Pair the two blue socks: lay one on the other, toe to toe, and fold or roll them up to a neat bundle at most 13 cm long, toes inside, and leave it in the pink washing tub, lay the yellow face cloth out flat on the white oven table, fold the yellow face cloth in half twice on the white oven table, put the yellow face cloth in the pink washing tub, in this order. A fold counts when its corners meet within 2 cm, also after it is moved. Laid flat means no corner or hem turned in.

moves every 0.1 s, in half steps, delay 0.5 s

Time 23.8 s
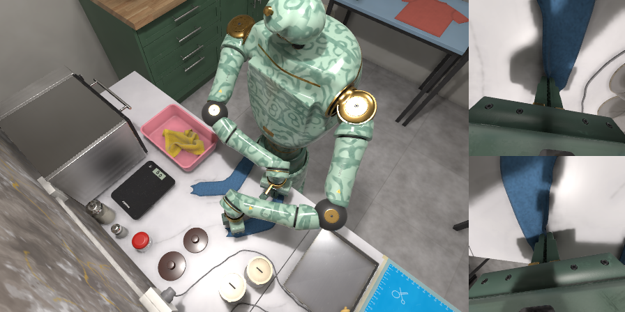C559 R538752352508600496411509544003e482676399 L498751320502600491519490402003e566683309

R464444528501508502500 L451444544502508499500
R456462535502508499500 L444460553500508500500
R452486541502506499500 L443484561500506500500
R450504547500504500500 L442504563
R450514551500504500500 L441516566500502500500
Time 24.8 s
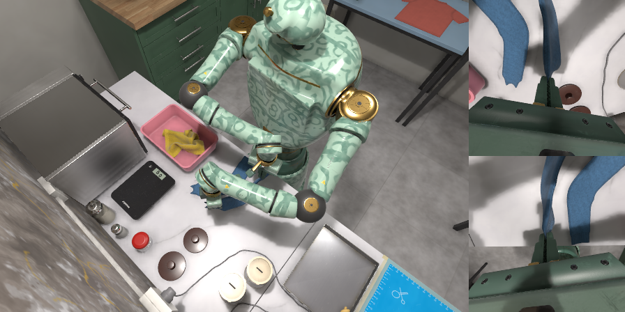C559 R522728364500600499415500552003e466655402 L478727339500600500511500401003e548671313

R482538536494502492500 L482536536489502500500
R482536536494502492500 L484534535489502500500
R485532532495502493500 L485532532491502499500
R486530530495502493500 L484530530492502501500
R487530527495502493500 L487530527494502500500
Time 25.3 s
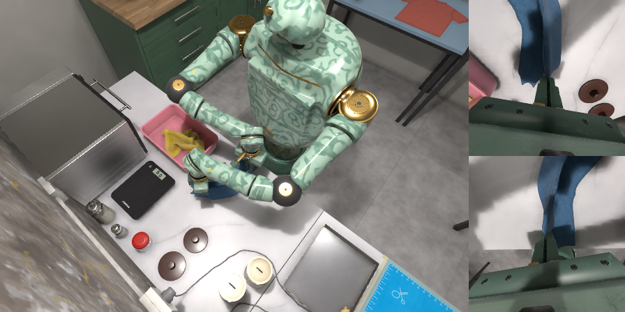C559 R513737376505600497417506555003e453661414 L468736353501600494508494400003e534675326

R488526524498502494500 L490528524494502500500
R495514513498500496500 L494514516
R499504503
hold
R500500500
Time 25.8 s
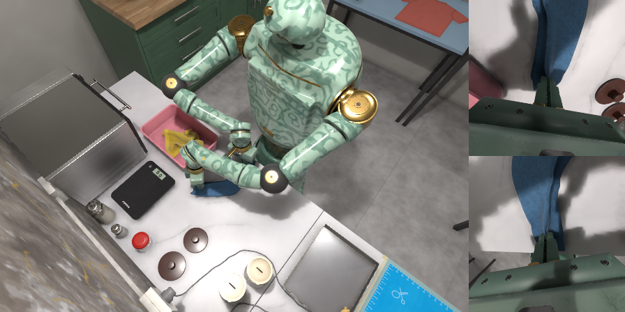C559 R509747386512599491419515556003e445671427 L463746362501599485506485401003e527679338

R501500502500500500510 L500500500500500500510
R497498503 L500498504
R492496506500500500513 L500496511500500500513
R490496508 L501496513
R490494508 L501494513
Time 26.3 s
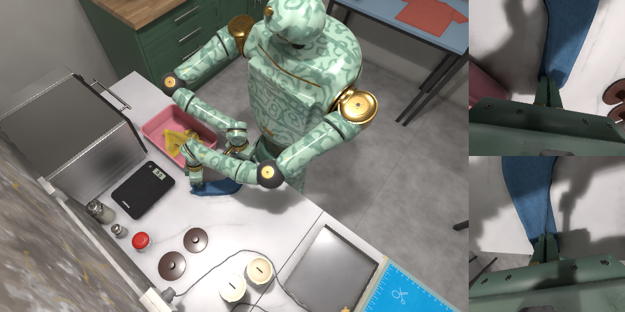C559 R507749388514599490419517556003e443674432 L462748364501599483505483402003e525681342

R485478511505500507500 L501478517506500500500
R481460517507500512504 L498460522513498501505
R481446521508500514500 L497454514516492502500
R480440526509500511505 L495456504514482503507
R477434529509500511500 L491458493512472502500
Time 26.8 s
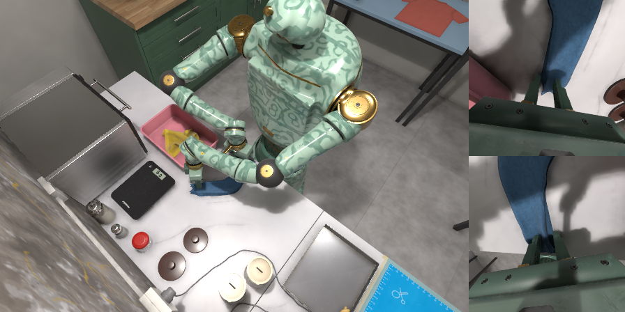C559 R506749389514598490419517556026e442674434 L462748366501599483505483402026e525681343

R474434532508500510500 L489462485512468502503
R466446533505498507500 L491470484509466501500
R457464533504496505500 L495480487504464500500
R444480532503496503500e475484565 L495488493503464501500
R433490532501496502500e474496582 L498494494501464502504
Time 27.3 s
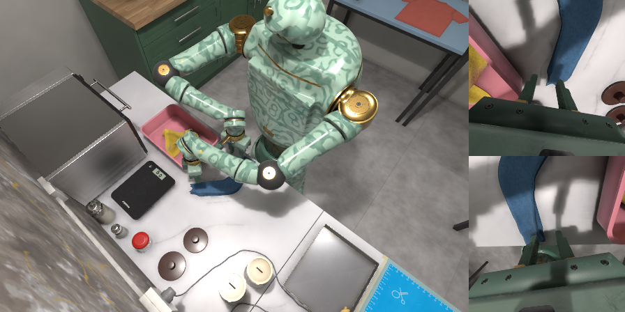C559 R500734395503600497418504557035e439658432 L460736369500600495518495402038e525676339

R429494534501496502500e477496590 L498496494500464500500
R431496531501496502500e484496587 L498496494500466500500
R431496531503496501500e490496584 L498496496500466500500
R431496531503496501500 L498498496500464500503
R431494531501496502500 L498498496500464500500
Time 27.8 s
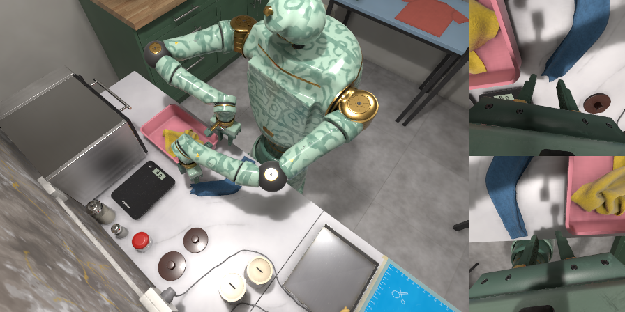C559 R488725403500600500416500554035e434649442 L459731366500600500547500412045e525673337

R431494531500496500500 L498496496500464500500
R431496531500496500500 L500496494498464501500
R429496532501496502500 L500496494498464501503
R429496532501496502500 L498496494500464500500
R431496531503496501500 L498496494500464500500
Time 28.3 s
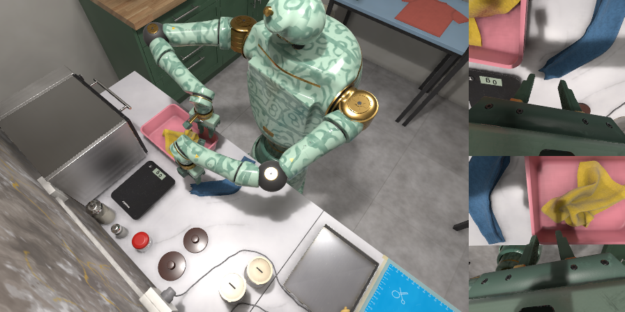C559 R466724413500600500414500550035e430648471 L458731364500600501577500436048e525671336

R431496531503496501500 L498498496500464500500
R431494531501496502500 L498498496500464500503
R431494533501496502500 L498496496500466500500
R433496532500496500500 L498496496500466500500
R438496528500496500500 L498496494500468500500
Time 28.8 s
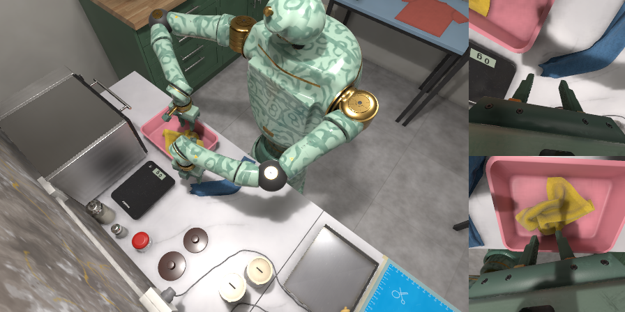C559 R448723421500600499412500547035e432648487 L457730363500600500593500463051e524670336

R447496524501496502500 L498496496500472500500
R469498515 L499498498500484500500
hold
R500498500
hold
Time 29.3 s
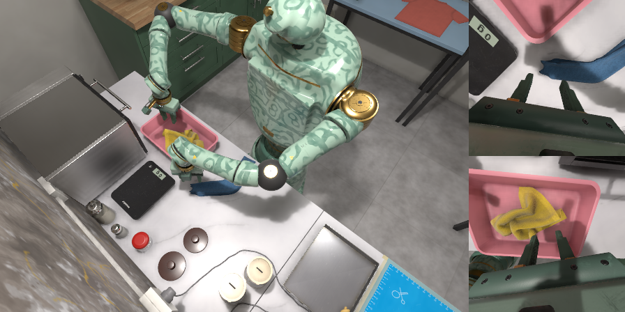C559 R429722429500600499410501544035e436649498 L457730362500600500600500496054e524668336

hold
hold
L503498501
R502498499
hold
hold
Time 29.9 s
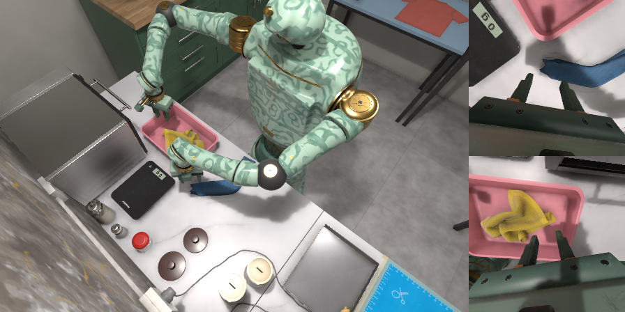C559 R423722432500600500409500542035e437649500 L456729361500600500600500507054e524668336

L504524498500500494500
L506552498501502487500
L505564496502502484500
L507566495500502485500
L506554498500502489500
L504540498
L502532499
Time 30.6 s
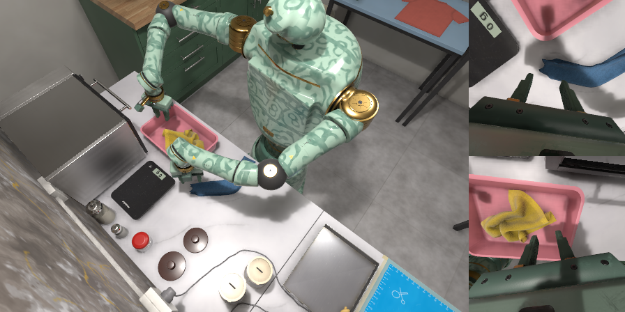C559 R424721432499600500409500542035e437649500 L457731361502600500600498506054e523668337

L500528500498500501487
L504516500
L509508501500500500490
L511506500502500499490
L513508499502498499490
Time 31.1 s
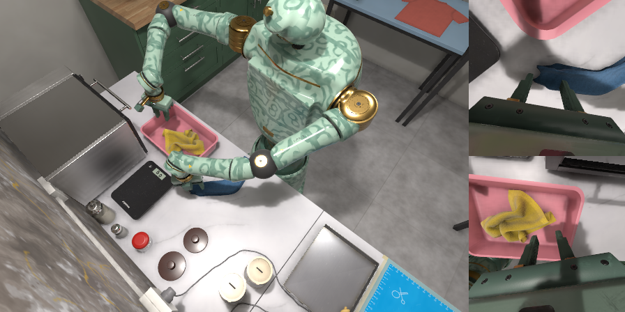C559 R424721432499600500409500542035e437649500 L458748360514599501599486505054e520676350

L513506499499498498490e505498487
L515508500499500498490
L515508500501500497490
L513508501501500497490
L509508501502500499491
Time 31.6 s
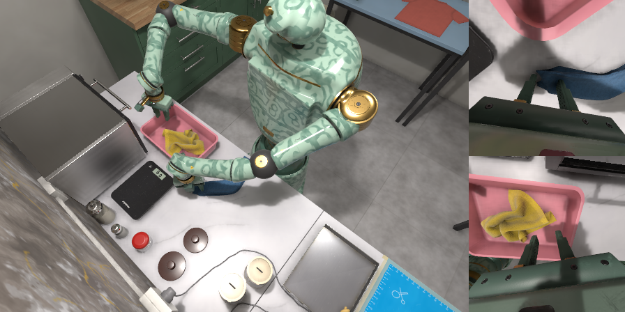C559 R424721432499600500409500542035e437649500 L459751360513599501599487504031e521677349

L506508500502500499494
hold
hold
L510488502499496503500
L516468506500492504500
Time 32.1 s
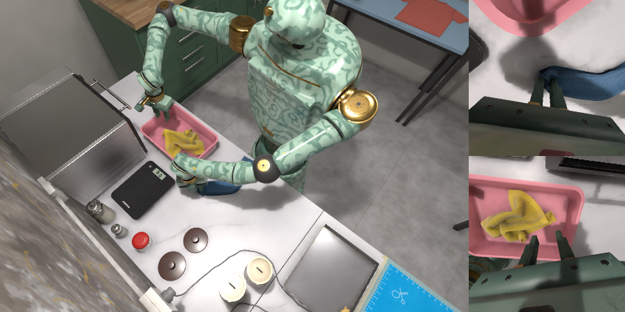C559 R424721432499600500409500542035e437649500 L462751361514599500599486505009e522677345

L523454508499486509500
L529448512498480512500
L537450515498476516500
L543456519497472519500
L548466521494472518500
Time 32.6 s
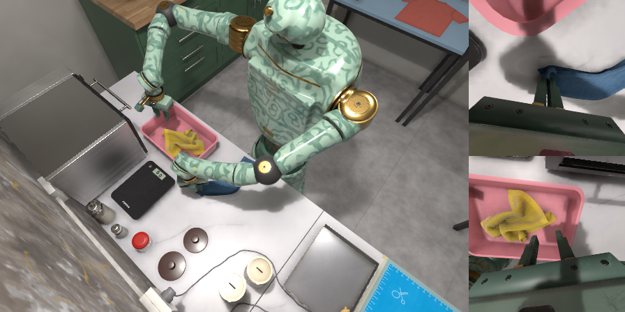C559 R424722432500600500409500542035e437649500 L462750361513599501599487506004e523677343

L550476522494472518500
L553486523494470518500
L552494522494470516500
L550502522494472516500
L550510522493476514500
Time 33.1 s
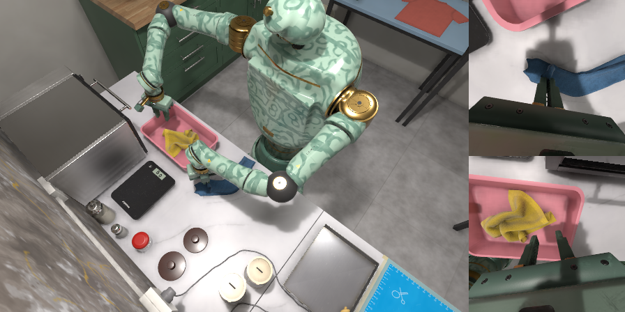C559 R424721432500600500409500542035e437649500 L471737364499600500597501525004e532671327

L548518521493480509500
L547526519492484508500
L545530520494486507500
L543530519494488507500
L539530516494488507500
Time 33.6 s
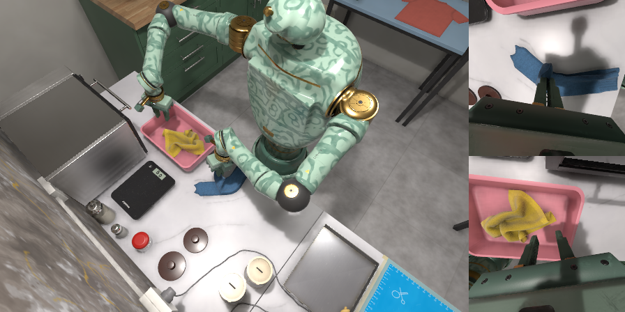C559 R424721432500600500409500542035e437649500 L485734371484598491585519550004e538668319

L534528514496488506500
L521516509
hold
L503498501500500500500
hold
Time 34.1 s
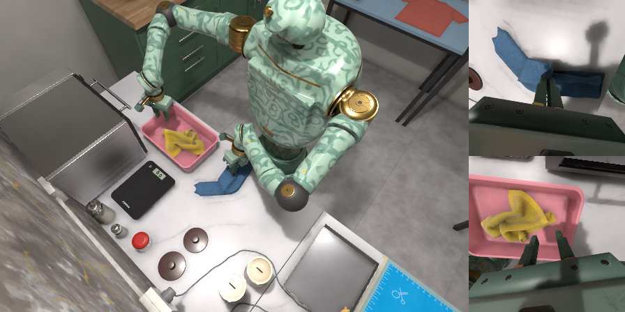C559 R424721432500600500409500542035e437649500 L498742376477595481573530561004e537674322

hold
L503498503500500500509
L508498508500500500522
L510498509
L510494509501500497500
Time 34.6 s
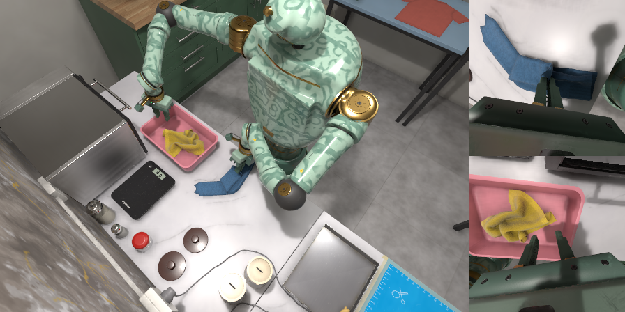C559 R424721432499600500409500542035e437649500 L502745378476595478570532564004e537675323

L514478512509500490500
L514460514516500482500
L506452504522500476500
L490452491523500473503
L468460481519506479500
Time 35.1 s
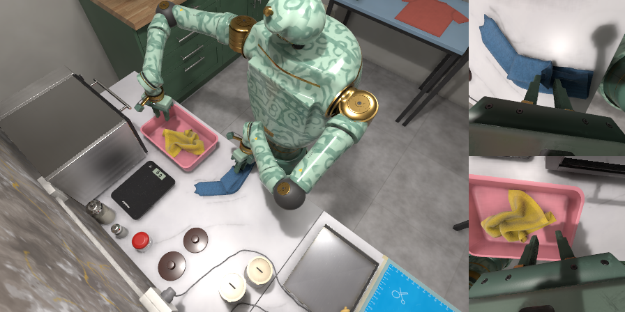C559 R424721432499600500409500542035e437649500 L504745380477595479570532564026e537675324

L453470474513514484505e505490491
L438484470506524489500
L426494468502532495506
L422498468501534497500
L420500468501536497506
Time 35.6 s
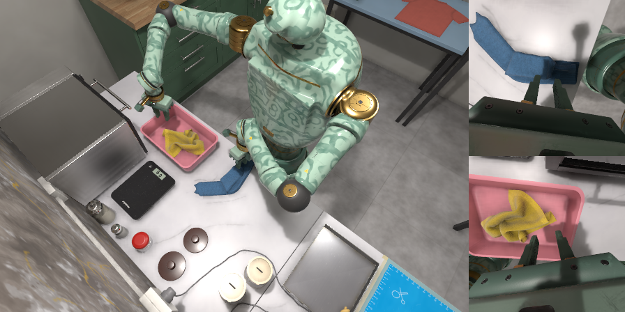C559 R424721432499600500409500542035e437649500 L505735380493600494574509567029e538668319

L420500468499536498500
L422498468499536498505
L422498468501536497500
L424498469501534497504
L433498474500530500500
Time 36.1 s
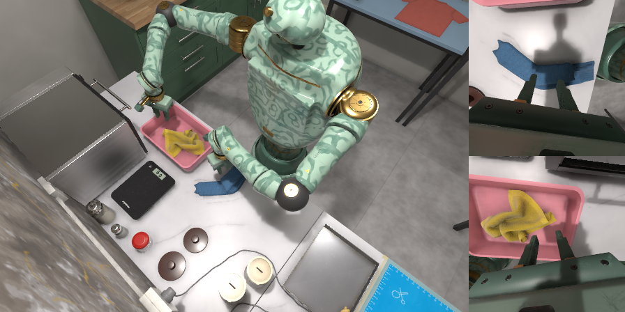C559 R424721432499600500409500542035e437649500 L487731372503600501588497548040e536667321

L448498478498524501500
L471500488
L490500496499504503500
hold
hold
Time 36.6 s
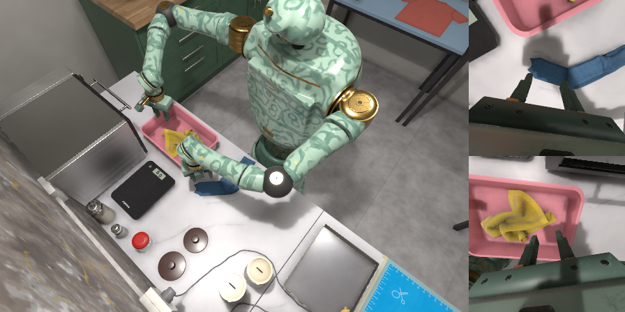C559 R424721432499600500409500542035e437649500 L465730363507600502598492516055e527669332

L505524502498500501496
L508552503498500501491
L508566503
L508566503
L505552502
